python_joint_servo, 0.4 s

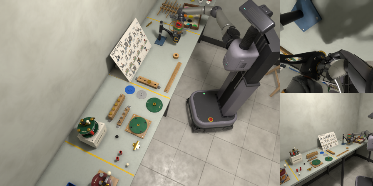R joints 99 88 60 67 -22 -94 82, 394 -390 112, 28 95 14, -20 20 -96, 16, tips 14 23 104, 22 50 104, 6 54 105, -8 36 47. Torso joints 697. Base. Camera 830 960 1515, -4 -50 -87, -100 8 0
arm.servo_j([1.720, 1.534, 1.047, 1.173, -0.392, -1.636, 1.428])
arm.gripper.move(0.016)
arm.move_thumb(0.014, 0.023, 0.104)
arm.move_index(0.022, 0.050, 0.104)
arm.move_middle(0.006, 0.054, 0.105)
arm.move_ring(-0.008, 0.036, 0.047)
torso.move(0.697)
base.move(0.000, 0.000, 0.000)

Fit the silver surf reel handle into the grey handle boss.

arm.servo_j([1.717, 1.532, 1.042, 1.157, -0.381, -1.650, 1.411])
arm.gripper.move(0.022)
arm.move_thumb(0.013, 0.019, 0.104)
arm.move_index(0.022, 0.053, 0.105)
arm.move_middle(0.006, 0.057, 0.105)
base.move(0.000, 0.000, 0.001)
